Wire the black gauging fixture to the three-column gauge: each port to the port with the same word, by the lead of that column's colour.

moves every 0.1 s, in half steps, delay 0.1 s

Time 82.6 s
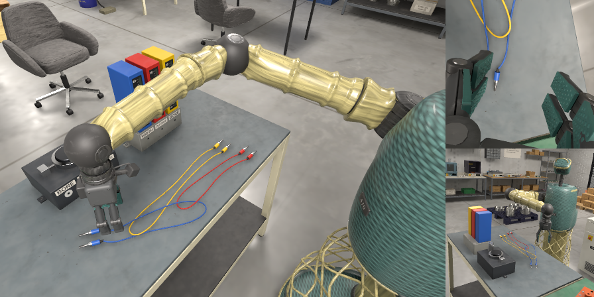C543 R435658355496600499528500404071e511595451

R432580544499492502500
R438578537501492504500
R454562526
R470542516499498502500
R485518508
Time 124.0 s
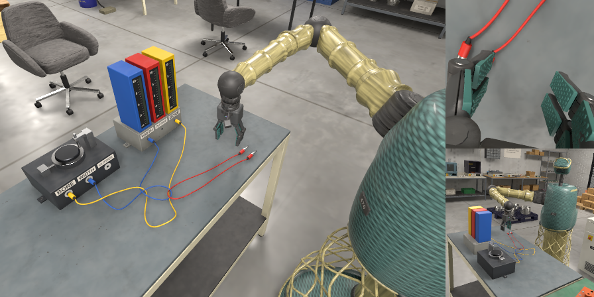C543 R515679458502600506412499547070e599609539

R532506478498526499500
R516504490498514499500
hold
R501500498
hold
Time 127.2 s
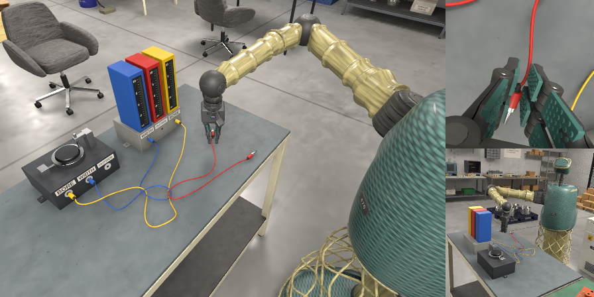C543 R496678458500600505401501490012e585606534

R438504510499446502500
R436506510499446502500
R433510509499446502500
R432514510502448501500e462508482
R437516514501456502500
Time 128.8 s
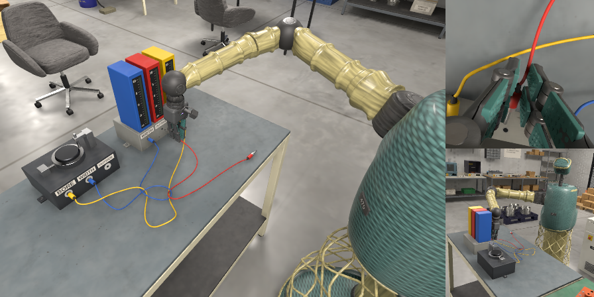C543 R462686467495600503441500419012e567607525

R487498502
R486500506
R487500509
R489498509
R493498504
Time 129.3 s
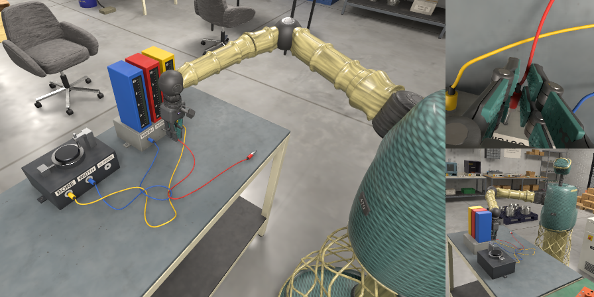C543 R459686468495600504441500419012e566607524

hold
R500498500501500502500
hold
hold
R493498504502500501500
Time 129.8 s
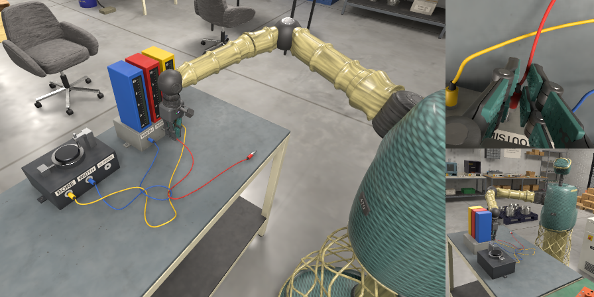C543 R458686469494600504441500419012e565607524

R484498510503500503500
R481498513505500506500
R479498512504500507500
R479500514
R479498514
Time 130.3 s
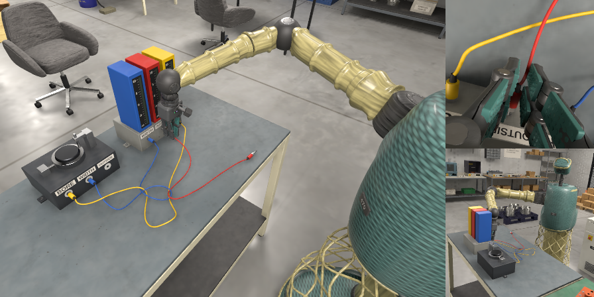C543 R456686471493600505441500419012e564607524

R481498513
hold
R489498507
hold
hold
R495498503
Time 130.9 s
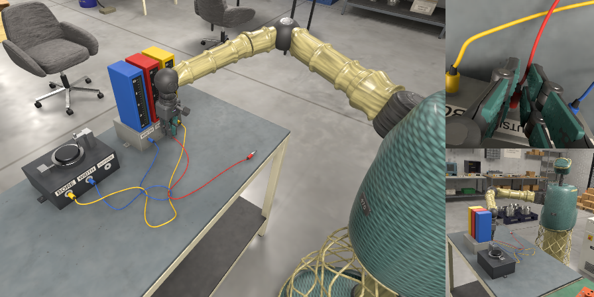C543 R454686472492600505441500419012e564607523

R501498498
R503498497
hold
hold
R501498496502500501525
hold
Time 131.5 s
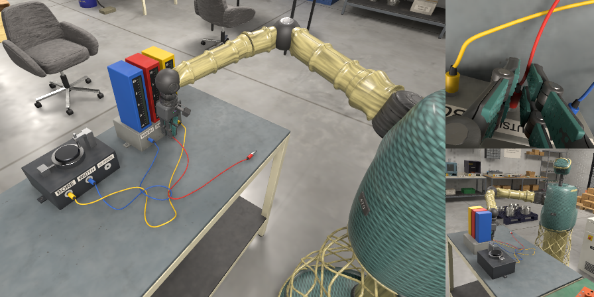C543 R454686472491599506441499419012e564607524

hold
hold
hold
hold
R510476495500506500500
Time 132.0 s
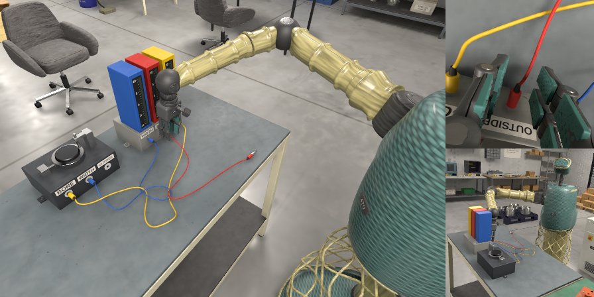C543 R454686472491599507441500419037e564607524

R523454486499516498515
R551456478499532498500e525490514
R575474475501546498525e539498523
R589490475500554500500
R594496473498556499506
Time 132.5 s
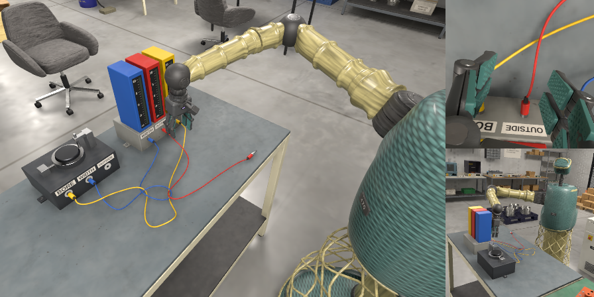C543 R467677467493599508421500439065e570605527

R595500471499556498500
R593500470499558498500
R591500469497558497500
R591500469497556497500e540510519
R593504470497556497500e542516519
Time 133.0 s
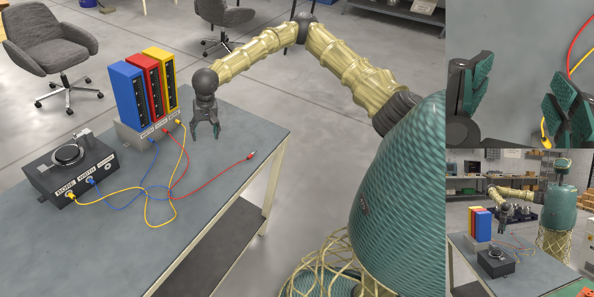C543 R492677460498600508401499488069e582604533

R591506469499558498500
R591506469498558499500
R592508468498556499500
R589512469498554499500
R582514473498552499500
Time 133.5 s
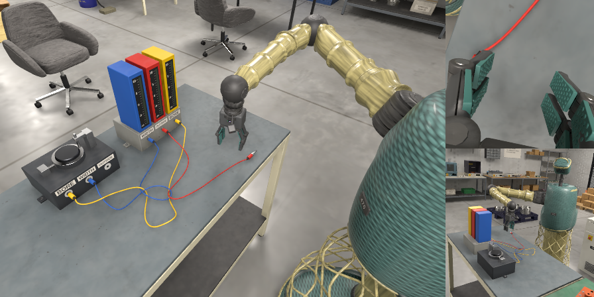C543 R517679451502600506409499541069e594608537

R563510478498540499500
R545506484498528499500
R524504491499514498500
hold
hold
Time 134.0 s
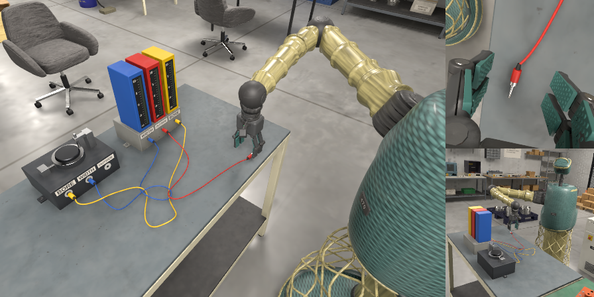C543 R530681447503600504424500564069e601610540

hold
R498518499500500500464
R498538499e496516501
R499546498
R498544499
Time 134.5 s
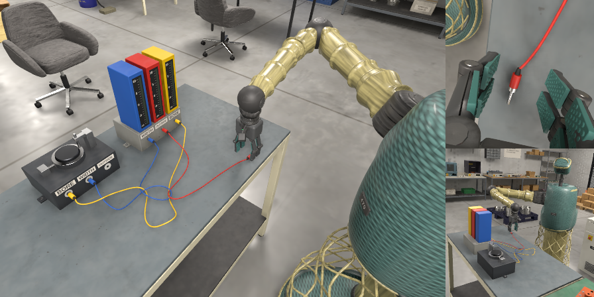C543 R530688447504600504424500564034e600612539

R499540498499498502500
R501534498
R501518498
R500504500
hold
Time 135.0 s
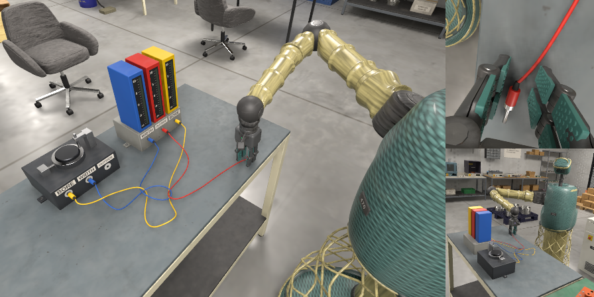C543 R529695447503600504423500564033e599613539

hold
R500500500501500498467
hold
hold
hold
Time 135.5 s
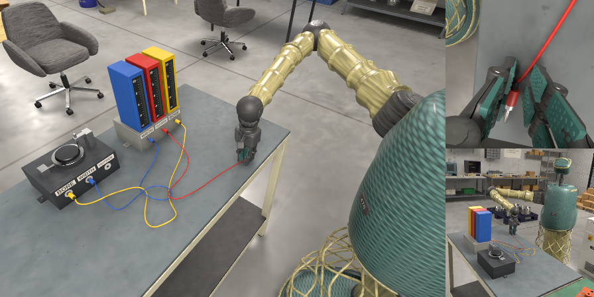C543 R529695447503600504423500564012e598613539

R501500498
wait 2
R493474496500494500500
R480444492500486500500
R455426482500474500500
R431424472500462500500e438466477
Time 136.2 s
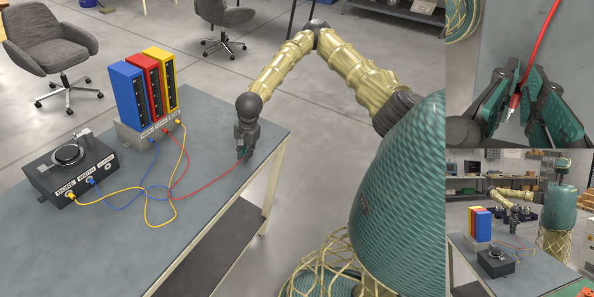C543 R527689447503600504420500560012e597611539

R405452462500456500500e411470464
R384484456500452500500e393474454
R377498452500450500500e387478444
R377502450499446502500e396484443
R379502452499444502500e402490438
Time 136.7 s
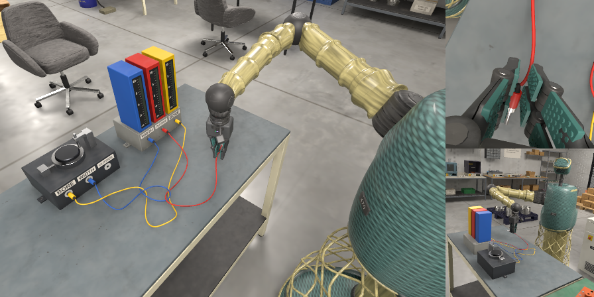C543 R501678436502600505402501522012e572603528

R378500454499444502500e405492433
R377502452499444502500e412496433
R377504452499444504500e414502427
R377508452501444504500e420504427
R376510454501446504500e423510424
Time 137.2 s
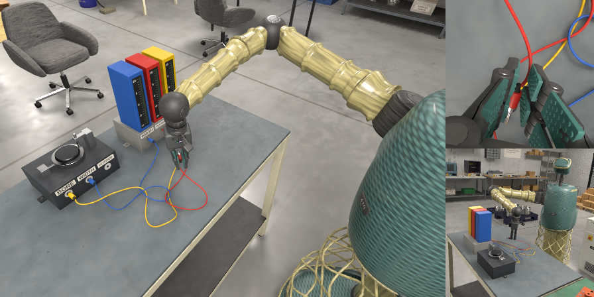C543 R467678423500600505405501469012e546601509

R376512454499448502500e426516421
R380516455499452502500
R393520467501458504500
R410520485501464504500
R431520506499474502500
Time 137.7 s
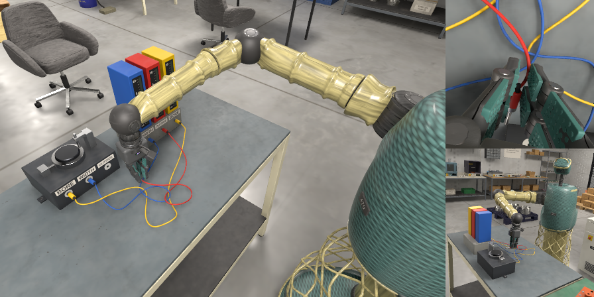C543 R435682411497600504430501429012e526605487

R452518519499484502500
R474512515501492502500
hold
hold
R502500501499500502500
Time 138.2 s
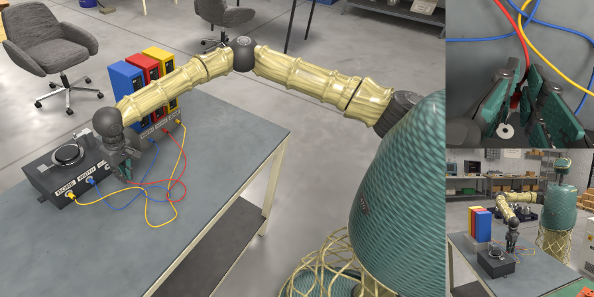C543 R424685413496600504441501420012e522608481

hold
hold
hold
hold
R492498500
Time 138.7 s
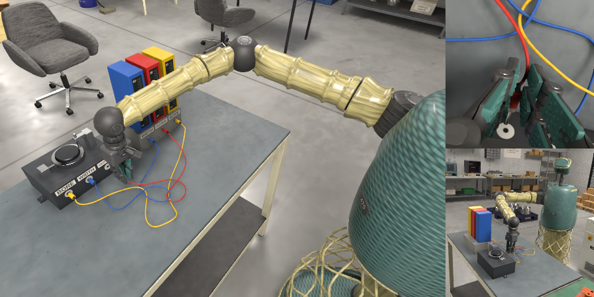C543 R424686413495600503441500420012e522608482

R485498502502502501500
R484500504
R488500507
R489498509
R487498509
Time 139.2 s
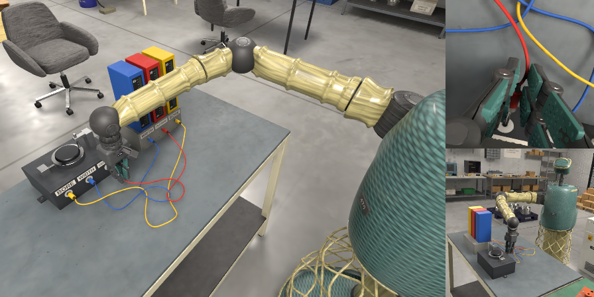C543 R420686414495600504440500420012e521608479

R492500506
R498500501
hold
hold
R493498504
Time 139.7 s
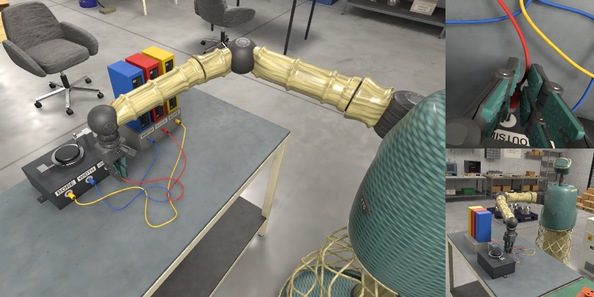C543 R419686415495600504440500420012e521609479

R484498510
R481500513
R479500514
R479500514
R476500516
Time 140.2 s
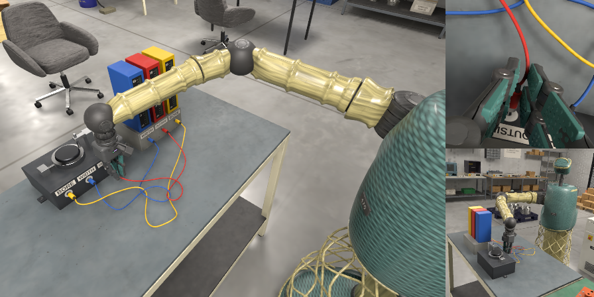C543 R416685417496600504440501420012e520609477

R478500516
R482500511501500504500
hold
hold
R495500503
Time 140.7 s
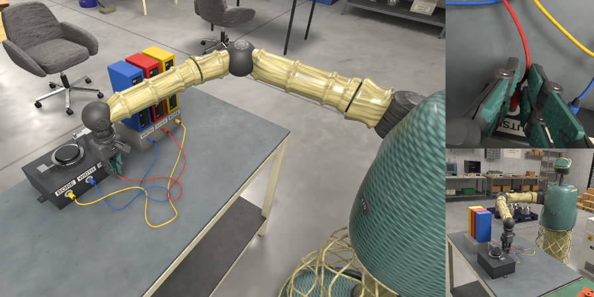C543 R414685418496600503440500420012e519610476

R501500498
R502500499
hold
hold
R501498498500500500525
hold
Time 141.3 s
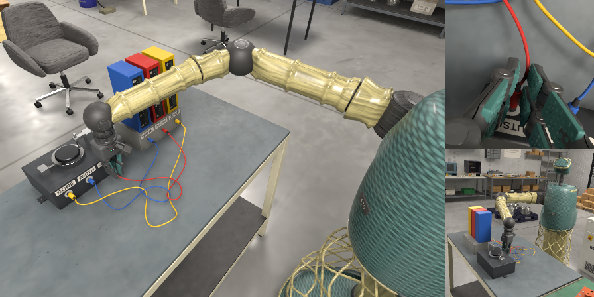C543 R415686418495600504440500420012e520609478

hold
hold
hold
hold
R503488497
R509468492
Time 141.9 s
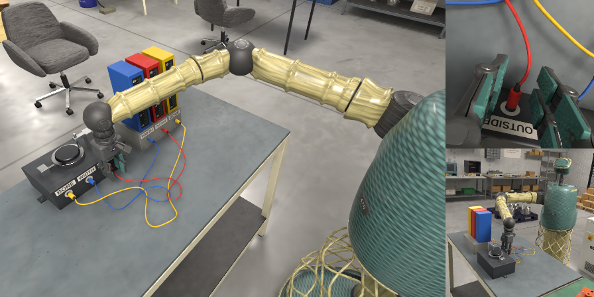C543 R415686418495600504440500420037e520609477

R522448484502500501507
R538434472e510472514
R549432463500500500516e514468517
R560440456e516464517
R565446451501500498510
